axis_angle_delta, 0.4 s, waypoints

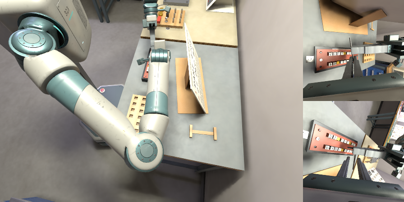R 468 0 915, 9 75 -65, 0 65 76, 30. L 427 8 911, 0 -71 -71, 0 -71 71, 4. Base. Camera 416 -599 1540, -2 45 -89, 100 -5 -5

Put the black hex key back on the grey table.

right position: -0.1 0.1 0.1; rotation: 0.96 0.24 -0.18 0.1; gripper: 2.2
left position: -0.1 -0.1 0.0; gripper: 0.0
base: 0.0 0.0 0.0
